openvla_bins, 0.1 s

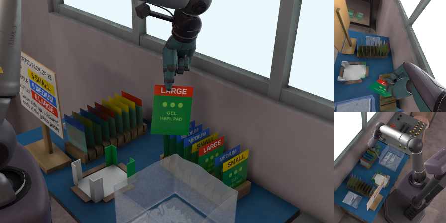R 3 -66 993, -10 97 22, -15 -24 96, 0, tips 15 40 123, 16 55 124, 6 45 64, -10 42 57, -22 42 52. Base. Camera 707, 1 -88 -48

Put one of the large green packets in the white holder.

117 130 133 122 139 135 0 128 128 128 128 128 128 128 128 128 128 128 128 128 128 128 128 128 128
